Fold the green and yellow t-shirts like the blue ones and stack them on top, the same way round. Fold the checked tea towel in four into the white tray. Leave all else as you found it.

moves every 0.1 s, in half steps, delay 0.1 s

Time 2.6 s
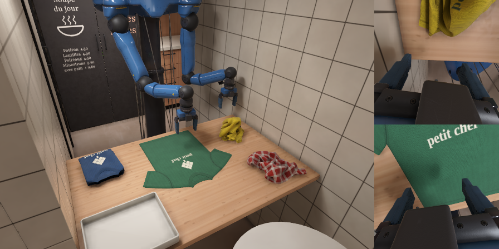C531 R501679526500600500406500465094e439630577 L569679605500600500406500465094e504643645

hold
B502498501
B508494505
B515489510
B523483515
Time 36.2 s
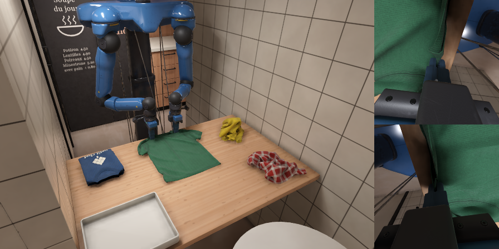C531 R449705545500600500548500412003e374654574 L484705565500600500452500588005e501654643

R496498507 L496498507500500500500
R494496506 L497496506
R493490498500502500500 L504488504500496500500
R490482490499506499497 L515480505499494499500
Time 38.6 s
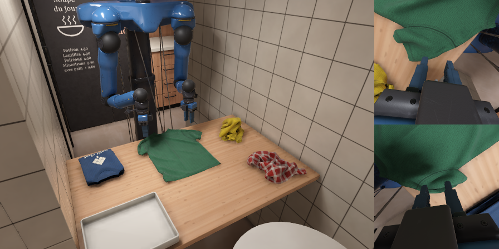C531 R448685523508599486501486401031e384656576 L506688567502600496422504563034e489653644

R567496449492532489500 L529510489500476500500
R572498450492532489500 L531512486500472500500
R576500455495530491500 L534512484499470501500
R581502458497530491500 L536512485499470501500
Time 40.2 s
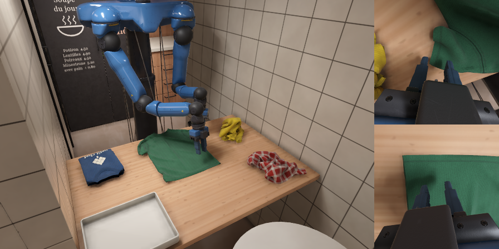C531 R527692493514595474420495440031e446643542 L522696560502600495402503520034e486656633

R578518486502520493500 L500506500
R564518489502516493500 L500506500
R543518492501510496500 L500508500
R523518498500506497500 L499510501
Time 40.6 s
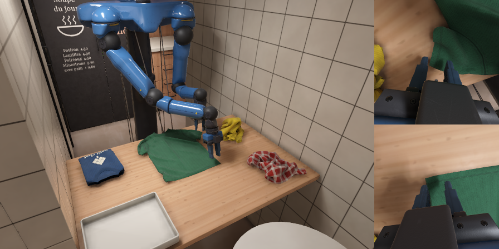C531 R541696491514595473413499451031e460631538 L522698560502600495402503520034e486656633

R507520499 L499514501
R501522499 L500518500
R499524499 L500520500
R500526500 L500522500
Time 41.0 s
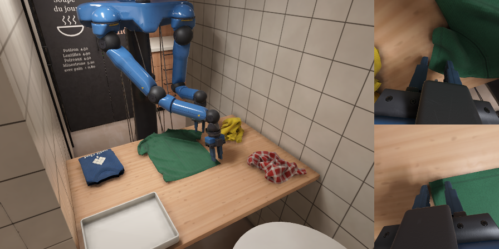C531 R542701490515595472412500452031e462629537 L522702560502600495402503520034e486656634

R500524500 L500522500
R500520500 L500522500
R500514500 L500516500
R500510500 L499510501
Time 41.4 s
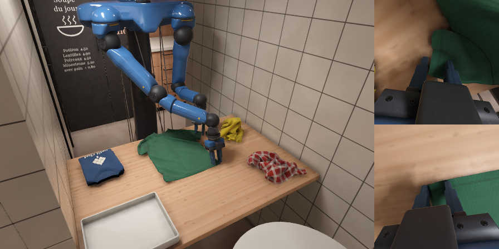C531 R542706490515595472412500452032e463627537 L522707560502600495402503520034e486656634

hold
L500506500
hold
hold
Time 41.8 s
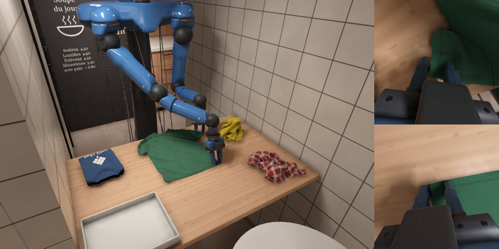C531 R542706490515595472412500452032e464626537 L522707560502600495402503520033e486656634

hold
R499506501503500500494 L500506500501500499494
hold
hold
R499506501500500500500
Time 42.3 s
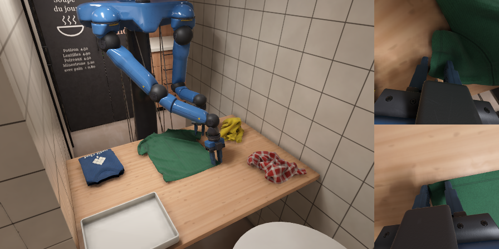C531 R542706490515595473412500452026e464626536 L522707560502600496402503520033e486656634

R499506501500500500494
L503506500499500499494
R500508500500500500494
L503506500499500499494
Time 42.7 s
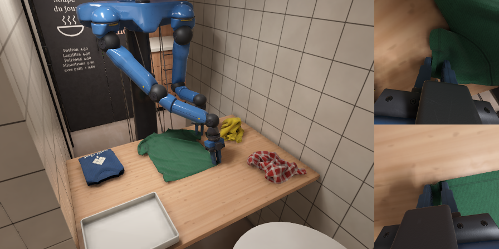C531 R542706490515595472412500452015e464627537 L522707560502600496402503520022e486656634

R499506501503500500495
L503506500500500500494
R500508500500500500497
L501506499500500500496
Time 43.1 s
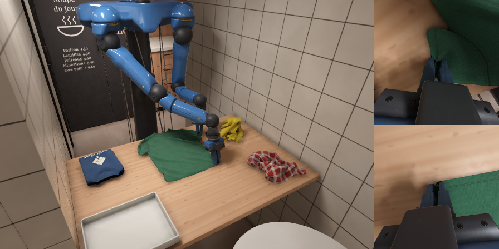C531 R542706490515595473412500452007e463627536 L522707560502600496402502520012e486656634

R499506501500500500497
L503506500499500499497
R500508500
hold
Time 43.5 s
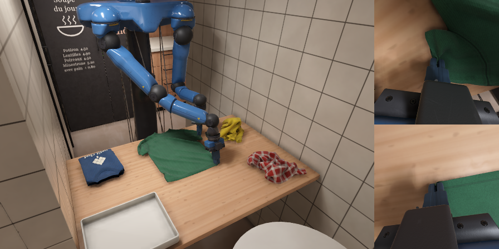C531 R542706490515595472412500452004e463627537 L522707560502600495402503520003e486656634

L501506499
L501506499500500500497
hold
hold
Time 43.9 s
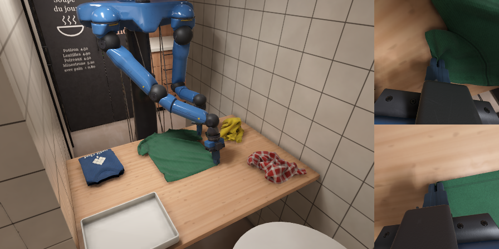C531 R542706490515595472412500452004e463627537 L522707560502600495402503520003e486656634

R499502501501500501490 L499494499500498500500
R497496500 L496482499499496501500
R499488499 L492464497494496503500
R496478499 L486448497493494504500
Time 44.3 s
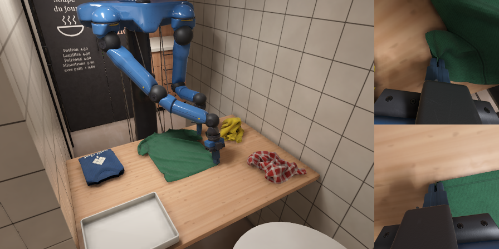C531 R542705490514595473412500452003e463628537 L521703560501600493402502517003e485656635

R494472500 L482442495491492505500
R494474497 L477442494491492505500
R494480497 L476450492493494507500
R493484496 L475460491493494510500
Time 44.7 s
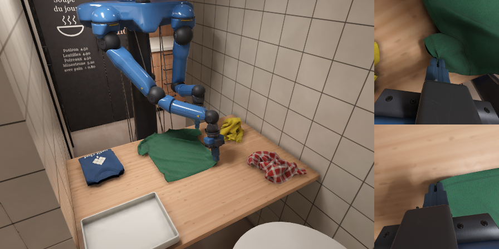C531 R541699490515595473412500452003e460630537 L516690559498599487401499512003e486655635

R489484494 L468466487490492513500
R485486493 L458468482488492517500
R483488491 L451470478487494521500
R482488490 L447474476487496521500
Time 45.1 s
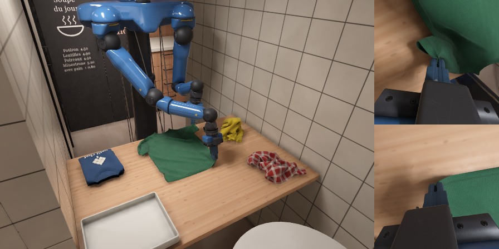C531 R538696488515595473412500452003e457633537 L508683555487597478401488507003e486655636

R479492490 L447480476490496521500
R480496488 L448488475491498520500
R482500490 L447498473493498518500
R482502490 L448506475493500518500
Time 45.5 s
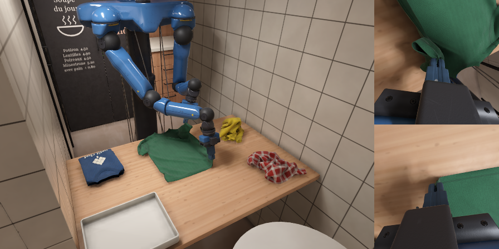C531 R534695486515595473412500452003e454636537 L496680549474592472403474506003e488655637

R482504490 L448514475494502517500
R482508490 L447520473495502515500
R482510490 L448524475494502514500
R483510491 L452526476494502514500
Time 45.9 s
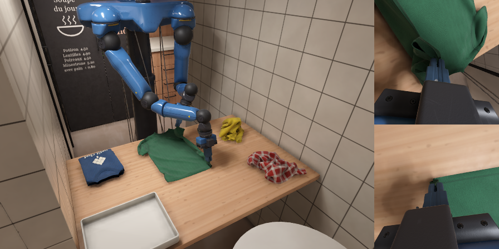C531 R530697483514595473412500452003e451638537 L484684544463587469407464508003e490655637

R485510493 L459528478494500511500
R487512493 L464530479496500507500
R487512493 L466536482496502507500
R489514494 L469542482496500507500
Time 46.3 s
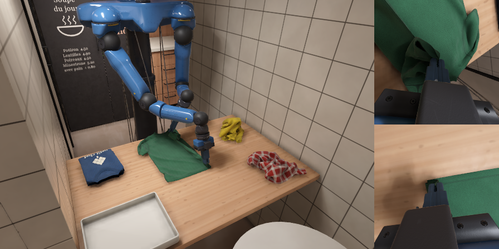C531 R527699482514595473412500452003e448640537 L476692539457584466410458511003e493655637

R489516494 L472544485496500504500
R490516496 L473540487496500504500
R493512496 L480532491
R494506497 L489522494499500501500
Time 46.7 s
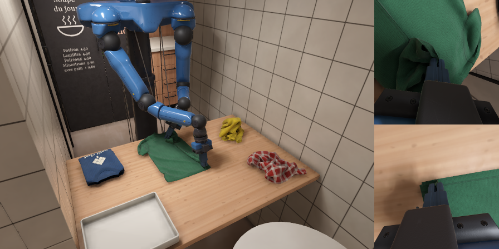C531 R525702481514595473412500452003e447640537 L470701536454581464411455511003e494656637

R497504500 L494510497499500501500
hold
hold
R500498500
L501498501
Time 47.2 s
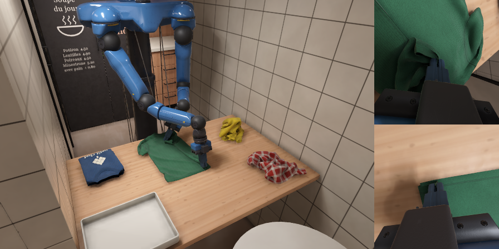C531 R524703481514595473412500452003e447640537 L469702536454581463412455512003e494656637

L507490504501500499500
L517480509504500496500
L529468516506500492500
L539460521509500489500
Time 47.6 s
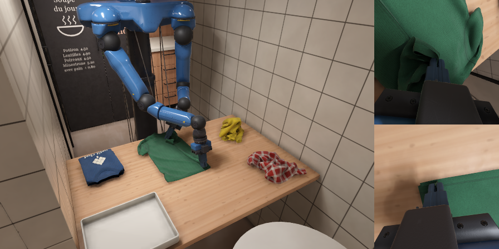C531 R524703480515595473412500452003e447640537 L473698538457583465410458511003e494655638

L542460523510500487500
L543464522510500487500
L545472524510500487500
L548478524512500486500
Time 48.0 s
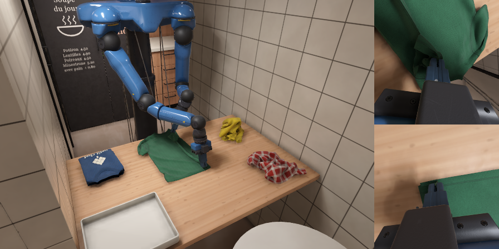C531 R524703481515595473412500452003e447640537 L483690543465589472406465508003e492656636

L548482524512500486500
L548486524512500486500
L538490519510500487500
L525494512507500493500
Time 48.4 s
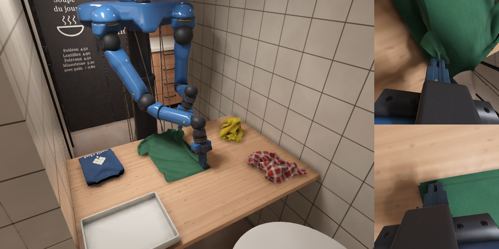C531 R524703481514595473412500452003e447640537 L493686548474594479404474505003e491656634

L506502503501500499500
L485508493496500504500
R499502499 L469516485493500510500
L461522482490500513500
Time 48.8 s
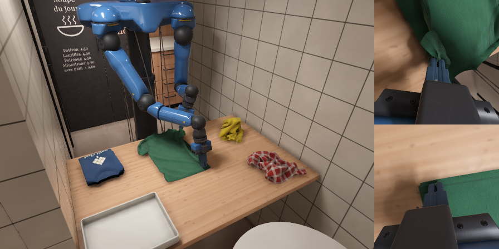C531 R524703480514595473412500452003e447640536 L491688547471593478404472506003e491656635

R497502500 L459524481488500514500
R499504501 L462526481488500514500
R499504499 L466528482488500514500
R499502499 L469530485488500514500
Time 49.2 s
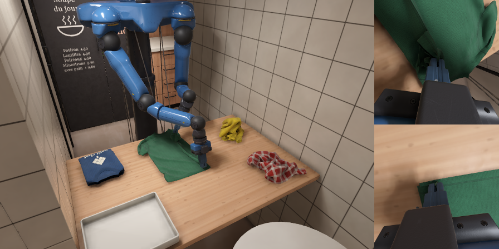C531 R524704480515595473412500452003e447641536 L482694543462587470408463509003e491655638

R499504499 L472532485490498513500
L475532485490500510500
L480526491493500507500
R497502500 L487518496496500507500
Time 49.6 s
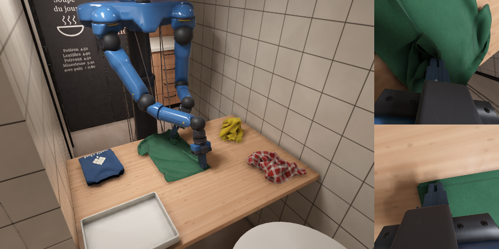C531 R524704480515595473412500452003e447641536 L477701540455582464411456511003e491655640

L494510497
R500502500
hold
hold
hold
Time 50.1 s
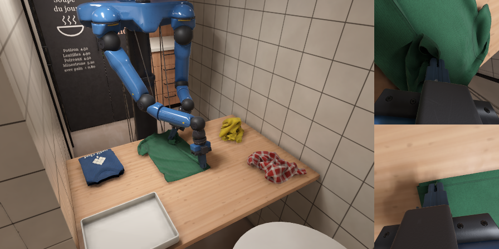C531 R524704480515595473412500452003e447641536 L476702539454581464412455512003e491655640

R499500499500500500529 L499500499500500500529
R496500499 L494500497
R494502497 L490500496
R493500496 L489500494
R493498496 L489498494
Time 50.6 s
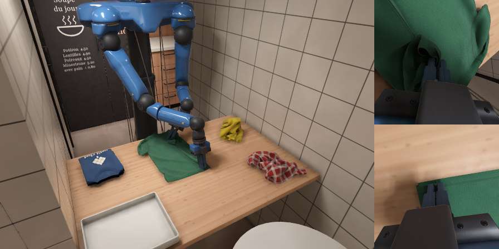C531 R522704480514595473412500452020e446641536 L474702538454581464412455512023e492655639

R493498496 L489498494
R492498494 L490500493
R489496494 L492500494
R486492494 L497496497500498500500
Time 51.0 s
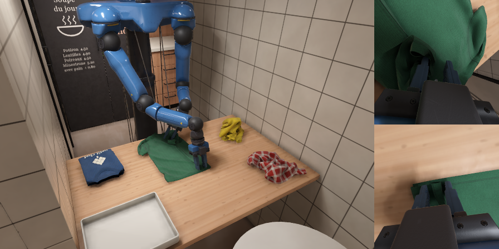C531 R521704479515595473412500452032e444642536 L472702537454581464412455511031e493655638

R485484493 L501488499500498497500
R480470494 L503476500501496496500
R477458497 L504464499502492493500
R475456497 L508460500503490489500
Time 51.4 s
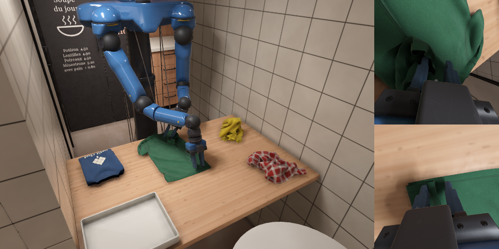C531 R516698477515595473412500452032e441644537 L473697537458583463410458508032e494655639

R466458497 L510458502503490489500
R448464495500498500500 L514464500503490489500
R427474496501496501500 L520474498504488487500
R412480498503494503500 L530480494506486486500
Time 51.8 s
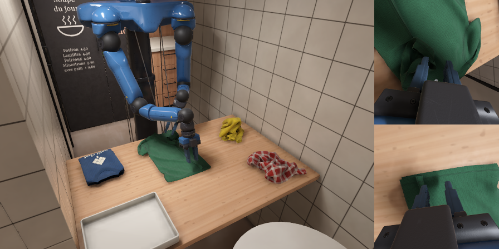C531 R505690477515595473413500451032e433648539 L476689537469587462406466499032e495656637

R407482501504492504500 L540482489506484483500
R404484501503492506500 L548484484505484482500
R404486501503492506500 L553486483505484482500
R405486502504492507500 L556488483506484480500
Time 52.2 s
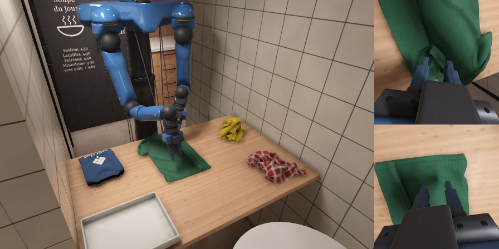C531 R484686477514596477416499445032e421653544 L487686534486592463403479486032e495657632

R405488502504492507500 L557488481506482480500
R402488502504492504500 L558490480505482482500
R405488502504492504500 L558490480505484482500
R422492503503492506500 L550490483505486485500
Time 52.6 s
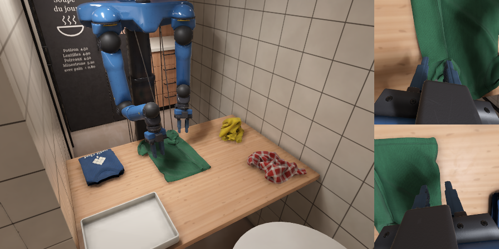C531 R463683478512597480420498440032e412656549 L499683530503594466404494473032e495658624

R443496502503494506500 L537492487504488487500
R470498501 L521496493
L507500499500498497500
hold
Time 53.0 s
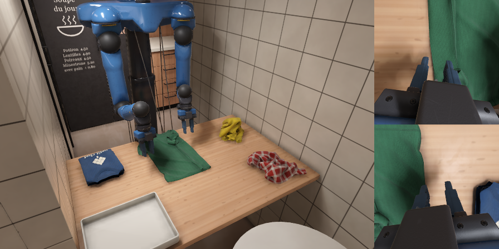C531 R455683478510598482422497438032e409657550 L505682528511594468405500468032e495658620

L499500501
R499498501
R497500506500498500500 L496500493
R493502513 L493502481
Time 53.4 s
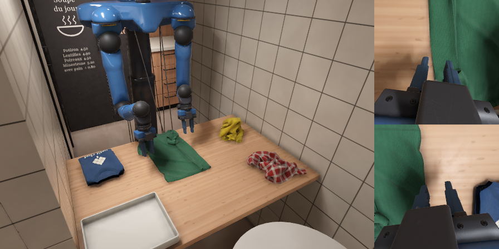C531 R455682479510598482422496437032e409657551 L504683527511594468405500468032e495658620

R487504521503496503500 L489506469500498500500
R481508532504492504500 L485510456
R477510542504490504500 L481512443500496500500
R472510549506490503500 L479512432500494500500
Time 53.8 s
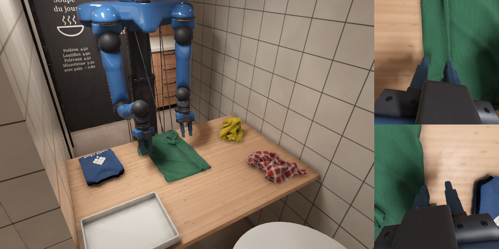C531 R451684485508598485425496433032e406658556 L501685518512594468406500466032e495658611

R471510553506488503500 L475514422501494501500
R468512556506488506500 L472518416501494501500
R466514557506488506500 L471518412500494500500
R468512556507488504500 L471518409500494500500
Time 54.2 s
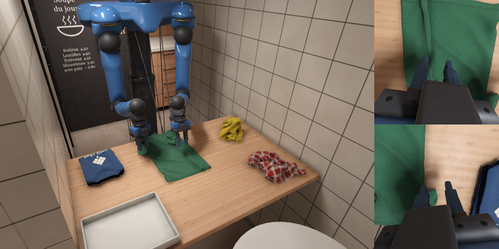C531 R444687498506599489432496427032e399658566 L495689499513594470408500461032e493656594

R469510555507488504500 L471518406501494501500
R472510552506490506500 L471518406501494501500
R475510543504490504500 L471518409499494501500
R479508536503492503500 L472516413499494501500
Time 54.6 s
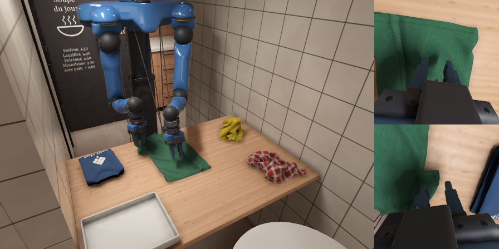C531 R438689509504600494439497421032e393657575 L489693479514595471410500457032e490648574

R485506525503494503500 L473514420500494500500
R491504517 L476514429500496500500
L481512437500496503500
R499500501 L485510450
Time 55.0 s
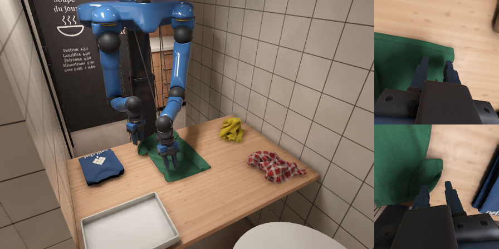C531 R435690513502600495441497420032e390657578 L483696463514595473412500453032e486637558

L489506466500498500500
L492504480
L496500490
hold
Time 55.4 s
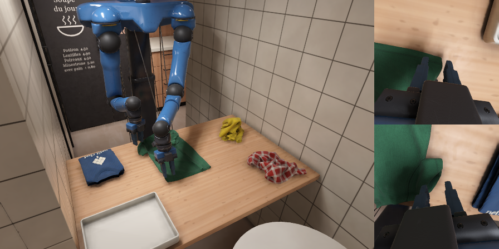C531 R435690513502600495441497420032e390657578 L481697457515595473412500452032e485631551

hold
hold
hold
R499502501503506500492 L500502500
R499508501503512500500 L500504500
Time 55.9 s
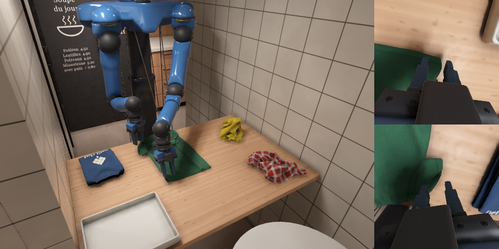C531 R435690513502600496439498421032e391657578 L482698457515595473412500452032e485631551

R499514501503520500500 L500508500
R499518501504528501500 L500510500
R499520501504532501500 L499512499
R497524500504530501500 L497516500
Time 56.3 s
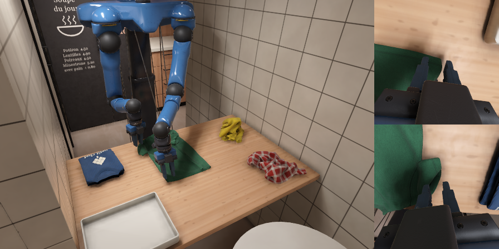C531 R435694513501600498425499434024e391657578 L482700457515595473412500452032e485630551

R499526501504524501500 L497516500
R499524501501516501500 L499516499
R500526500500508500500 L500516500
R500528500 L500514500
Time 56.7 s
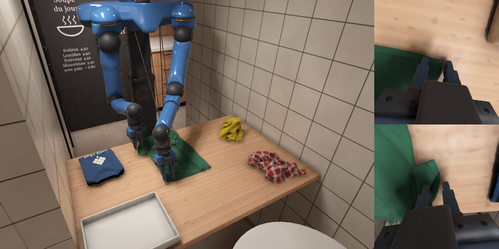C531 R435700513500600500417500445024e391657578 L481704457515595473412500452032e485629550

R500530500 L500514500
R500530500 L499512499
R500524500 L499508501
R500518500 L499506501
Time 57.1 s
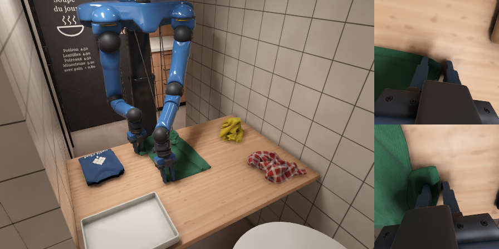C531 R435706513500600500417500445024e390656579 L481706457515595473412500452032e484628548

hold
hold
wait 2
R499508501
R499508501501500501494 L500506500501500501494
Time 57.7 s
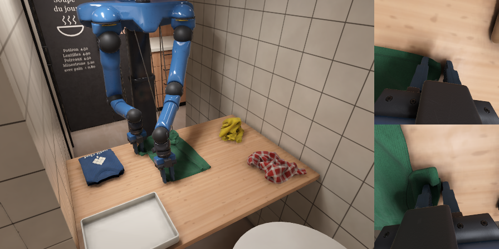C531 R435706513501600499417501444024e390656579 L481706457515595473412500452032e484628548

hold
hold
R499508501500500503494
R497508500500500503494 L500506500499500501494
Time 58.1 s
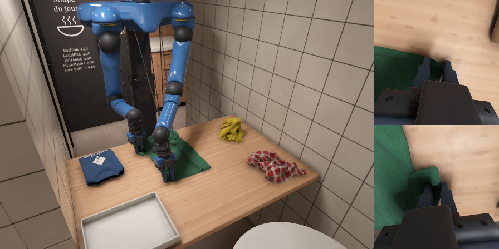C531 R435706513501600500417501444016e390656579 L481706457515595473412500452026e484627548

R496508499500500503494
L499506501500498500494
R496508499501500504497
L499506499501500501495
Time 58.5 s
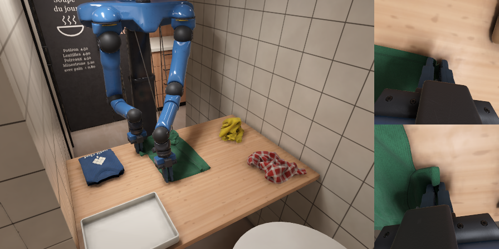C531 R435706513501600500417500444006e390656579 L481706457515595472412500452015e484628549

R497510500501500501497
L499506499500500500497
L499506501500500500500
L499506501501500501497
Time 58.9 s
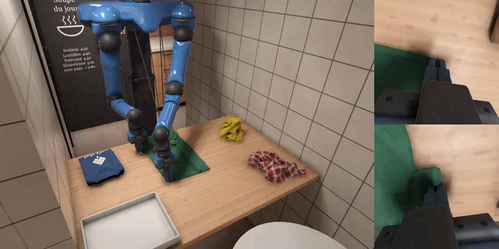C531 R435706513501600500417501444004e390656579 L481706457515595473412500452006e484628548

hold
R496508499500500503504 L500506500500500500500
hold
hold
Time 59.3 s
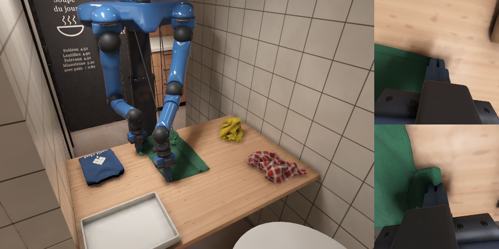C531 R435706513501600499417501444004e390656579 L481706457515595473412500452003e484628548

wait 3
R492506497501500501490
R486502497501498501500 L500504500
R476494495500494503500
R469488494500492503500 L500502500
